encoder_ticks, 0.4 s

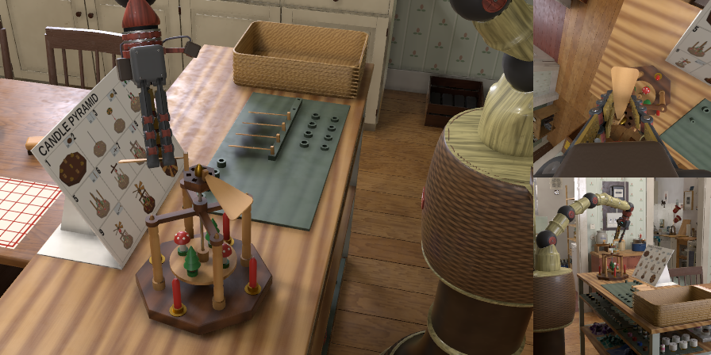R joints -26 45 11 46 23 81 -10, 685 441 316, -20 34 -92, 49 -78 -39, 31. Torso joints 310. Base. Camera 308 1301 907, 17 -80 -57, -97 -22 2
1752,2560,2172,2567,2311,2966,1932,31,310,0,0,2048

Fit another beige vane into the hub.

1753,2557,2174,2570,2311,2965,1930,1,310,0,0,2048
